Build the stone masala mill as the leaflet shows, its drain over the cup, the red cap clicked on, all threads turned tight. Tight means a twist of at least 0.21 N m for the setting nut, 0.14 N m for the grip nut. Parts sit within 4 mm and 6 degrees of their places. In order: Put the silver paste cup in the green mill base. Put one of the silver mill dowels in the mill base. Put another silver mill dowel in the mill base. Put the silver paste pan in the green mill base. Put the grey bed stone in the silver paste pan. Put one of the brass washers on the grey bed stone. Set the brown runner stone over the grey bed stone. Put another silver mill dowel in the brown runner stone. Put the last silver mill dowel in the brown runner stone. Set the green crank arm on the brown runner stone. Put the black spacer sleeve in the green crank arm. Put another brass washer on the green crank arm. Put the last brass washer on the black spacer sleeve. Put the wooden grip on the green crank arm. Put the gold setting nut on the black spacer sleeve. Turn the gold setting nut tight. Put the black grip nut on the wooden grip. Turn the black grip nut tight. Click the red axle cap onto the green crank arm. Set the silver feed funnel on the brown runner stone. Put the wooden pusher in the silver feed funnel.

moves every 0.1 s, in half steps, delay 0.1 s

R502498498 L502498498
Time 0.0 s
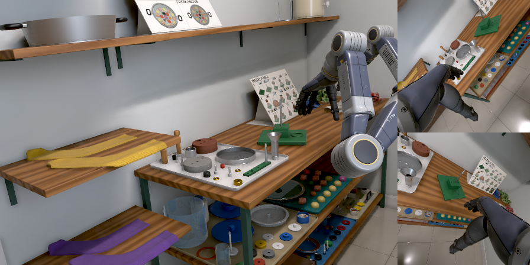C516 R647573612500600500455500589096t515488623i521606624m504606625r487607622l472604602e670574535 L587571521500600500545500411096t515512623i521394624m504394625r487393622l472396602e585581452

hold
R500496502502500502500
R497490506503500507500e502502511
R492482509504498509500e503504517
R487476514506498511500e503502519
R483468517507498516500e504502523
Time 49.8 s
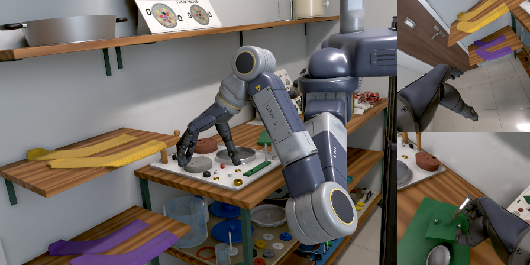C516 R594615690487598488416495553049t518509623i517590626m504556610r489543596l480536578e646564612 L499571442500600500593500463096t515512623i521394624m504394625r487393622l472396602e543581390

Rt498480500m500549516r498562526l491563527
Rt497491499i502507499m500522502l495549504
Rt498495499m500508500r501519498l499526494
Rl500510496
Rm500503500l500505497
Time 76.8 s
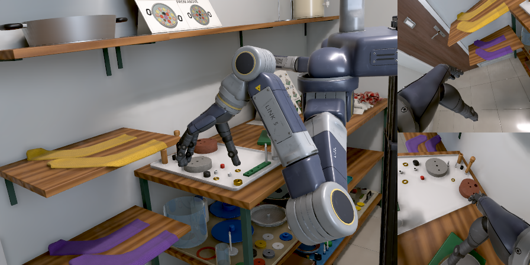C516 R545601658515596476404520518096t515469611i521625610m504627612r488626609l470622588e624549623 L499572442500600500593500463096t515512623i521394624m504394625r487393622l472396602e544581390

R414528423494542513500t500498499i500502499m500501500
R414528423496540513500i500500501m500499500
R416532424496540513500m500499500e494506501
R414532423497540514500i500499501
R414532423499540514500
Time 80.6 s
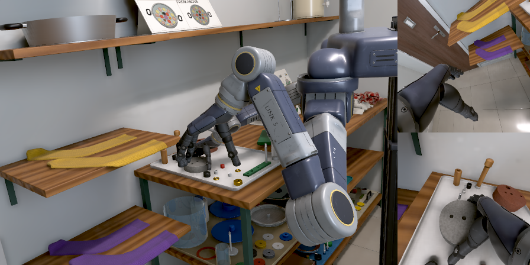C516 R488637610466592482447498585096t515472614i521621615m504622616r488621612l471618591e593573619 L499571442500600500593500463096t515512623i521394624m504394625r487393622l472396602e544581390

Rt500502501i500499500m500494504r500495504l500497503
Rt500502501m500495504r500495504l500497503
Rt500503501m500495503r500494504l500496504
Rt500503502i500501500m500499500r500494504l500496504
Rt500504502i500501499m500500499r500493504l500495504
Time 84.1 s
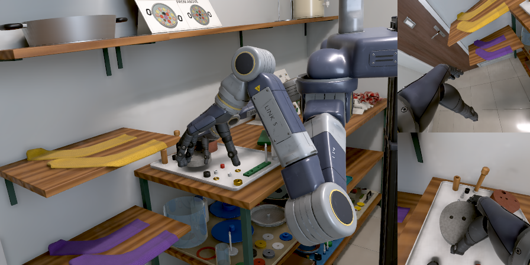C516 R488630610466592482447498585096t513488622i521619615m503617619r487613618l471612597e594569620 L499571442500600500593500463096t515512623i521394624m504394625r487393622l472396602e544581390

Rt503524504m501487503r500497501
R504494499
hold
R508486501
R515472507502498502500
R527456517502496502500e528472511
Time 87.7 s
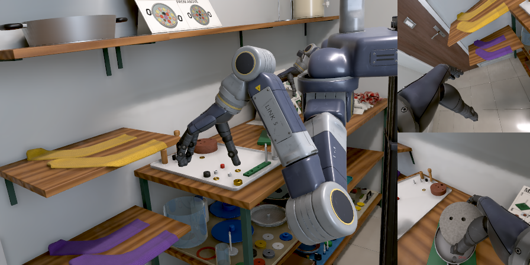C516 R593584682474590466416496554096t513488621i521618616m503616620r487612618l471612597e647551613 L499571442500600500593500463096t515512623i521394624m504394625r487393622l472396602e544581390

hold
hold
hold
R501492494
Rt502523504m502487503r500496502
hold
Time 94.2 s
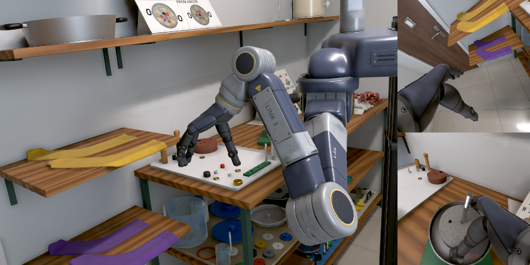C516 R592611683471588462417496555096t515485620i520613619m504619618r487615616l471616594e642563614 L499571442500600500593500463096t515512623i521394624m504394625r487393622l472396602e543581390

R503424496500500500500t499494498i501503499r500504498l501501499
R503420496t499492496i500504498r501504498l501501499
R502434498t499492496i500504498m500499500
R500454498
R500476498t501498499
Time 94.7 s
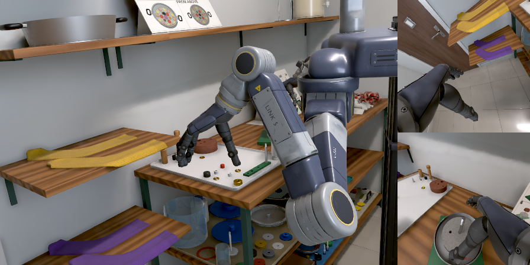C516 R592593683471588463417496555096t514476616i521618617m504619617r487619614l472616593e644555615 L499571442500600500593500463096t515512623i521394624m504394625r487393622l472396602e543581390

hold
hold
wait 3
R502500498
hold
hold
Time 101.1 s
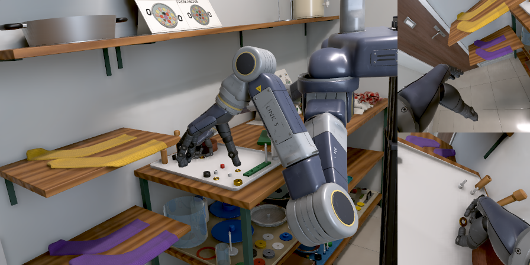C516 R491642641499600500403499478013t517526606i517566607m506543574r490540566l478539559e583574615 L499571442500600500593500463096t515512623i521394624m504394625r487393622l472396602e544581390

Ri500496501
Rt500502500i500496500
Rt500503500i500496500
Rt500499500i500500501
Rt500501500i500498500m500500499r500500499
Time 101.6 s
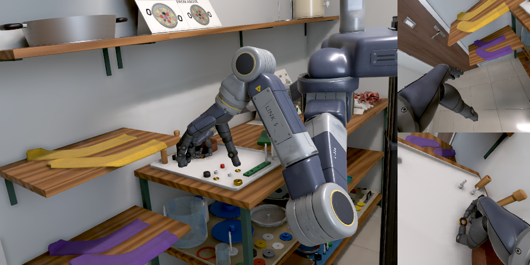C516 R491642641499600500403499478010t517528606i518563607m506543574r490540566l478539559e583574615 L499571442500600500593500463096t515512623i521394624m504394625r487393622l472396602e544581390

Rt501503499i501497499m500500497r500500497l501500497
hold
Rm500500497r500500497
Ri500496499m500500497r500500497l501500498
hold
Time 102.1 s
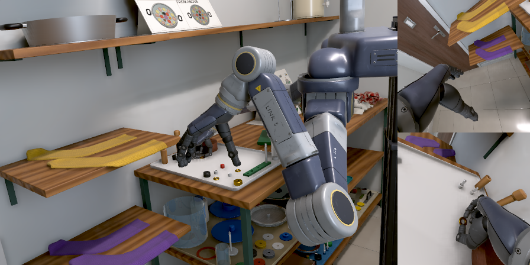C516 R491642641498600499403498478009t518529606i518563607m506544570r490540562l479539556e583574615 L499571442500600500593500463096t515512623i521394624m504394625r487393622l472396602e544581390

Rm500500497r500500497l500500498
R504504499
R508490499500502498500m500500497r500501497l500501498
R516472503500504498500e521480516
R538452515500510500500t499502499i501495498m500501498l500501499e550472525
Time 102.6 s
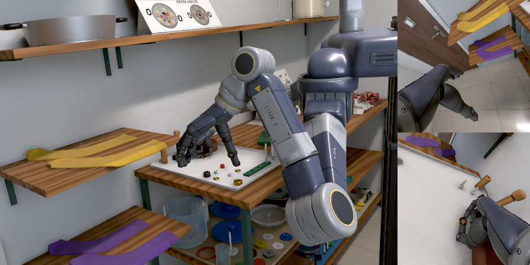C516 R492639641499600500402499479009t518530606i518563608m506544566r490541558l479540553e586572617 L499571442501600500593499463096t515512623i521394624m504394625r487393622l472396602e544581390

R562442526500516502500r499501499l500501499e576472528
R581436533500522500500m500501499
R593436537500522500500
R596436540500522500500
R596436540498522500500e587462504
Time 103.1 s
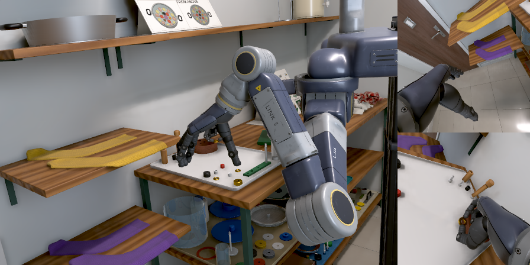C516 R517621652499600500400499500009t517530607i518563608m506545565r490542558l478541552e612564623 L499571442500600500593500463096t515512623i521394624m504394625r487393622l472396602e544581390

R596438540498522500500e584460497
R598440540498522500500e579468490
R600440541500520500500e574470485
R600440541500520498500e571468480
R600442541500520500500e565472477
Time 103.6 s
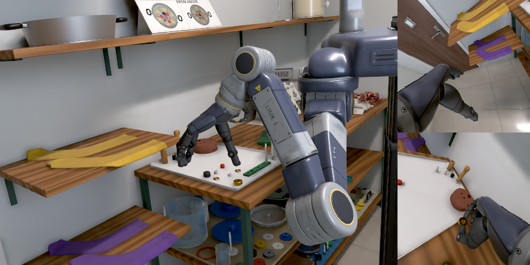C516 R544604663499600501402499521009t517530607i518563608m506545565r490542558l478541552e634554619 L499571442500600500593500463096t515512623i521394624m504394625r487393622l472396602e544581390

R600444541498520500500e559470476
R600446541498522500500
R600446541500522500500
R604448543500522498500
R604454543500522498500e537472474
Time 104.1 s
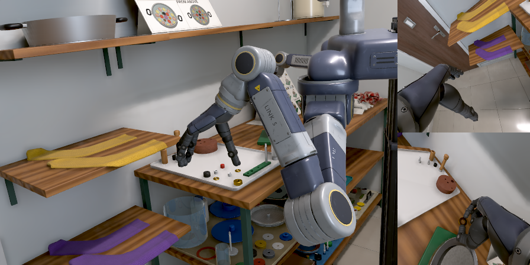C516 R570591674499600500408499539009t517530607i518563608m506545565r490542558l478541552e649548612 L499571442500600500593500463096t515512623i521394624m504394625r487393622l472396602e543581389

R600462541500522500500e533474476
R593472537500520500500
R572494527500514500500
R547510519500508500500
R523520508
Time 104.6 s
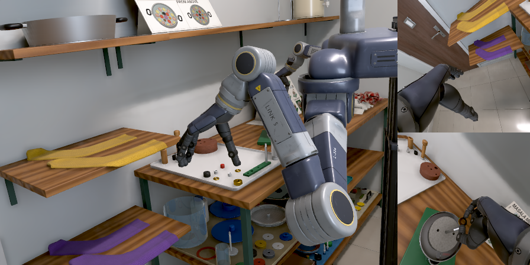C516 R592587683499600500415499553009t517530607i518563608m506545565r490542558l478541552e656546607 L499571442500600500593500463096t515512623i521394624m504394625r487393622l472396602e543581390

R508522501
R502514498500500498500
hold
hold
hold
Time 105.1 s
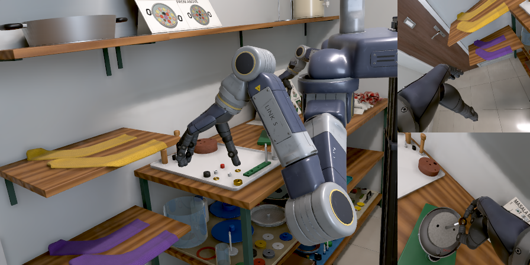C516 R592590683499600500415499553009t517530607i518563608m506545565r490542558l478541552e656548607 L499571442500600500593500463096t515512623i521394624m504394625r487393622l472396602e543581390

hold
R498500498
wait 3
R502502498
R502504498
R502506498
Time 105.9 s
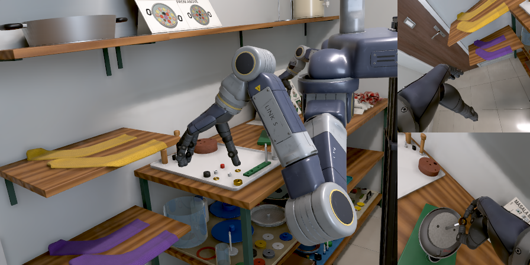C516 R592591683499600500415499553009t517530607i518563608m506545565r490542558l478541552e656548607 L499571442500600500593500463096t515512623i521394624m504394625r487393622l472396602e543581390

R503506496
hold
R502500498
hold
hold
R500508498491500506500
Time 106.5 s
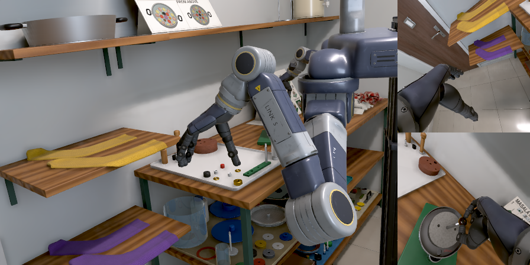C516 R592592683499600500415499553009t517530607i518563608m506545565r490542558l478541552e656549607 L499571442500600500593500463096t515512623i521394624m504394625r487393622l472396602e543581390

R502518500481500513500
R504528503477500516500e479522514
R504534503472500517500e472522517
R504536503468500519500
R504538501470500519500
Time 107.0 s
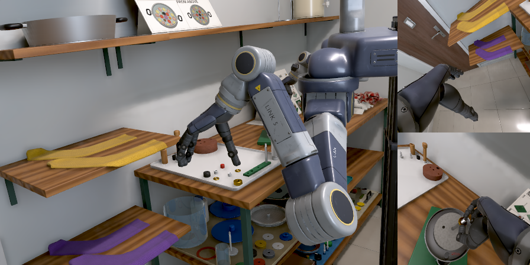C516 R592599683486597480415499553009t517530607i518563608m506545565r490542558l478541552e649555612 L499571442500600500593500463096t515512623i521394624m504394625r487393622l472396602e543581390

R502540498479500514500
R502542498486502508500
R502542498
R502542498
R500538498
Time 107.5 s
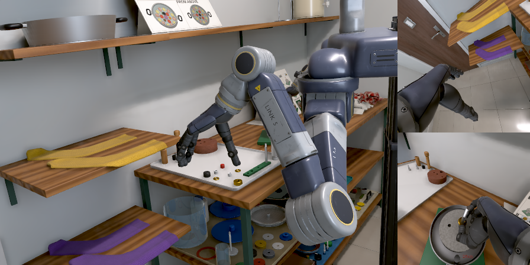C516 R592611683477591466416499554009t517530607i518563608m506545565r490542558l478541552e643563614 L499571442500600500593500463096t515512623i521394624m504394625r487393622l472396602e543581390

R500534498
R502518498
R502504498
hold
hold
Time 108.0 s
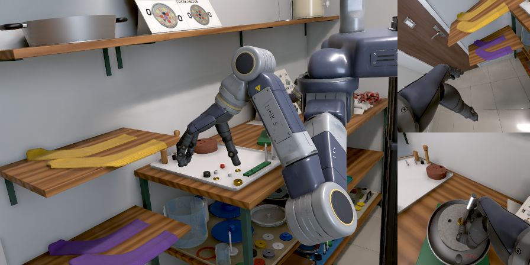C516 R592617683478591466416499554009t517530607i518563608m506545565r490542558l478541552e642565614 L499571442500600500593500463096t515512623i521394624m504394625r487393622l472396602e543581390

R500498498500498500500t499501499i500497499
Rt500501500i500499500
Rt500499500i500501500
R502498498500502502500t500497501i500502500
Rt500496500i500504500
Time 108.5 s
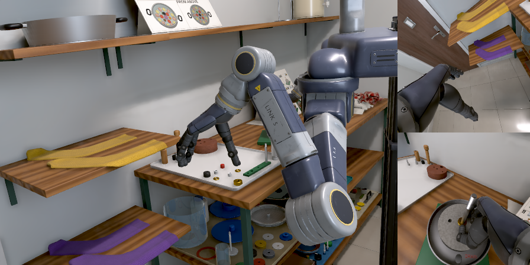C516 R592617683478591466415500553010t517529607i518563608m506545565r490542558l478541552e641565614 L499571442500600500593500463096t515512623i521394624m504394625r487393622l472396602e543581390

R502498498500500500500t500496500i499506500m500499504r500499503l500499502
Rt500497499m500499507r501497503l501498503
R500496498m500499507r500499506l500499505e502490500
R504486503m500500505r500500504
R507476507r500501503l500500503
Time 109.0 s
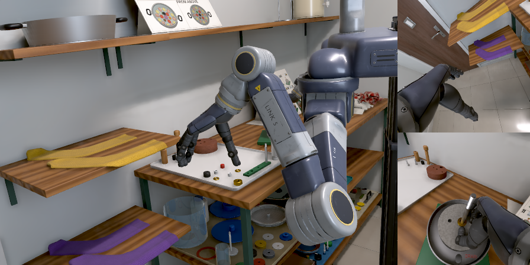C516 R592616683478591466416499554017t517524606i517570608m506543572r490540563l478539556e641563615 L499571442500600500593500463096t515512623i521394624m504394625r487393622l472396602e543581390

R507472507r500500502
R507474505m500500501r500500502l501500502
R506484503
hold
hold
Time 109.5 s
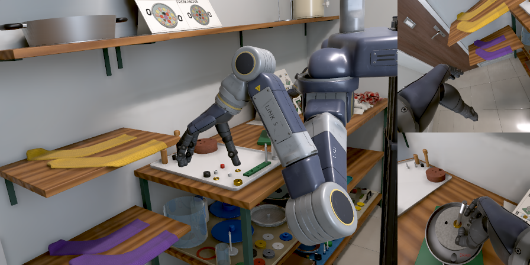C516 R593611685477591466416499554018t517524606i517570608m506544574r490540566l479539559e640561616 L499571442500600500593500463096t515512623i521394624m504394625r487393622l472396602e543581390

hold
Rt500500501i500501502
Rt501495508i499508510
Rt502482516i498521516
Rt499471515i499528512
Rt500472508i500521505
Rt498482501
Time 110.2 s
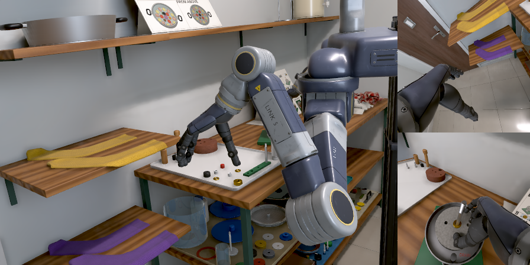C516 R593611685478591466416499554055t517500624i515597625m506544574r490540566l479539560e640561616 L499571442500600500593500463096t515512623i521394624m504394625r487393622l472396602e543581390

Rt498493499i500506499
Rt498498499
hold
hold
R500478502t500501501i500498501
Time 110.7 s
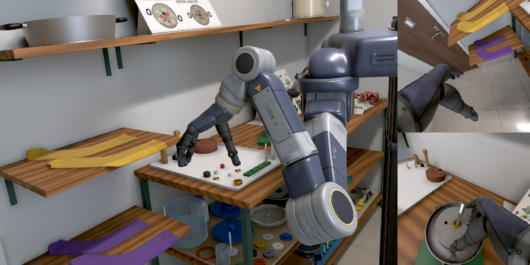C516 R593611685478591465416499554071t515488623i515606624m506544574r490540566l479539560e640561616 L499571442500600500593500463096t515512623i521394624m504394625r487393622l472396602e543581390

R497454506502500500500
R492428509
R486410512502502498500
R466402508502504498500e493448507
R443404502502506498500e495446503
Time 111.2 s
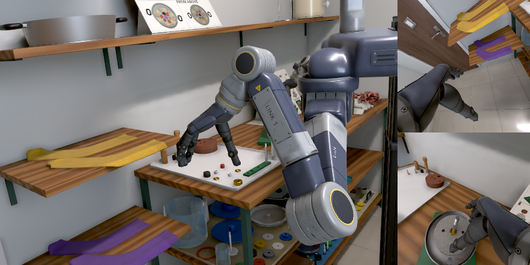C516 R590594688478592467416499555069t516489624i515604624m506544574r490540566l479539560e638551618 L499571442500600500593500463096t515512623i521394624m504394625r487393622l472396602e543581390

R418424491505508497500
R402448482505508497500
R393474476505508497500
R389494472505508497500e482490507
R390510470505508497500e481492505
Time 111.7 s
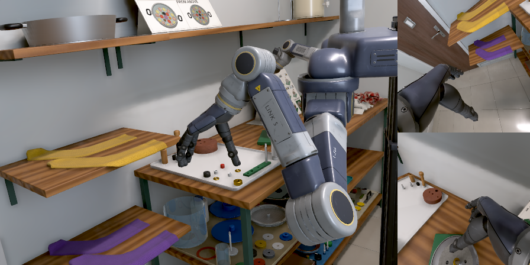C516 R561580684479594473421500561069t516489624i515604624m506544574r490540566l479539560e635544619 L499571442500600500593500463096t515512623i521394624m504394625r487393622l472396602e543581390

R392520468506508499500e476498508
R394530466504508499500e463502514
R396540467505508497500e455504514
R398546467505508497500e449502513
R403550466505508497500
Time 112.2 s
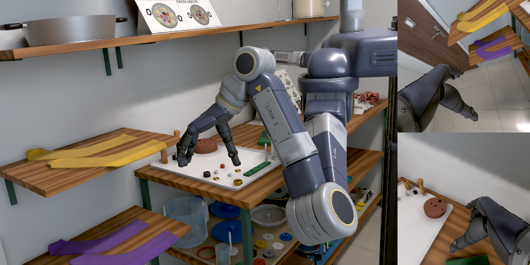C516 R534588676480595478425500566069t516489624i515604624m506544574r490540566l479539560e624544623 L499571442500600500593500463096t515512623i521394624m504394625r487393622l472396602e543581390

R406554467505506497500
R410562467504506499500
R416572470504506499500e432516506
R422576471505506497500
R437578476504506499500
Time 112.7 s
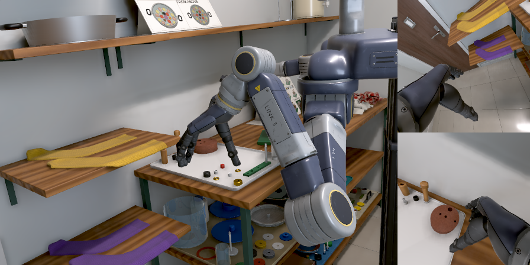C516 R509606668481597482429499570069t516489624i515604624m506544574r490540566l479539560e605548625 L499571442500600500593500463096t515512623i521394624m504394625r487393622l472396602e543581390

R455576482502504498500
R474560489
R487542494
R498520498
R502504498
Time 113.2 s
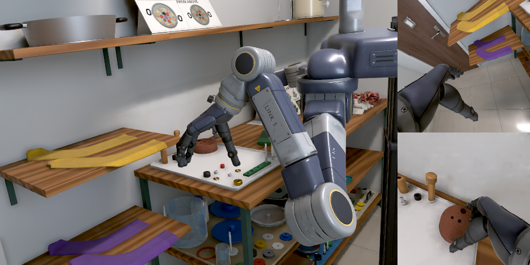C516 R499622665482597483430500572069t516489624i515604624m506544574r490540566l479539560e597556624 L499571442500600500593500463096t515512623i521394624m504394625r487393622l472396602e543581390

hold
hold
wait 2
R500498500
hold
R502498500
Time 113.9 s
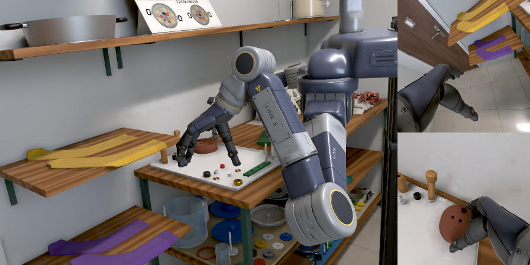C516 R499623665482597484430499572069t516489624i515604624m506544574r490540566l479539560e597556624 L499571442500600500593500463096t515512623i521394624m504394625r487393622l472396602e543581390

hold
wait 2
R502500498
R502506498e496498499
R502510498
R500508498
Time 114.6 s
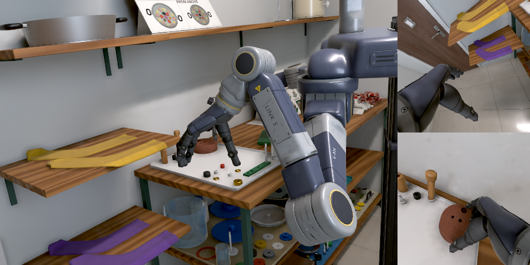C516 R499624665482597483431500572069t516489624i515604624m506544574r490540566l479539560e597556623 L499571442500600500593500463096t515512623i521394624m504394625r487393622l472396602e543581390

R501510496
R503510496
R502510498
R502508498
R502508498
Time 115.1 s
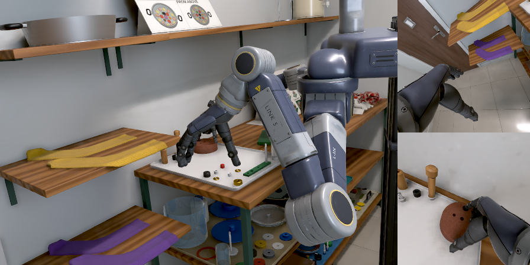C516 R499627665482597484431499572069t516489624i515604624m506544574r490540566l479539560e596558623 L499571442500600500593500463096t515512623i521394624m504394625r487393622l472396602e543581390

R502510498
R502510498
R500510498
R500510498
R502508498
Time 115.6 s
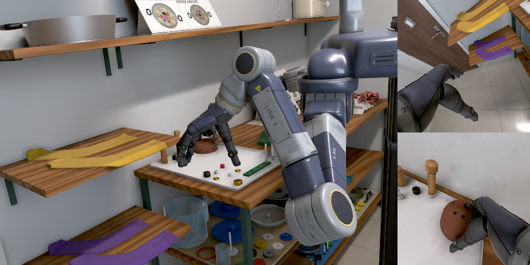C516 R499630665482597483430500572069t516489624i515604624m506544574r490540566l479539560e596560623 L499571442500600500593500463096t515512623i521394624m504394625r487393622l472396602e543581390

R502508500
R502510500
hold
hold
hold
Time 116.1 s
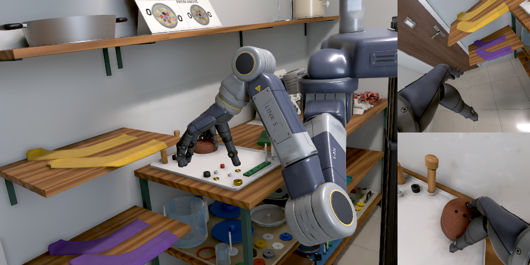C516 R499632665482597484430499572069t516489624i515604624m506544574r490540566l479539560e596561623 L499571442500600500593500463096t515512623i521394624m504394625r487393622l472396602e543581390

R500500500t500502501i500497501
R500500502i500496501
R497500504
R497498504i500497501
Ri500499500
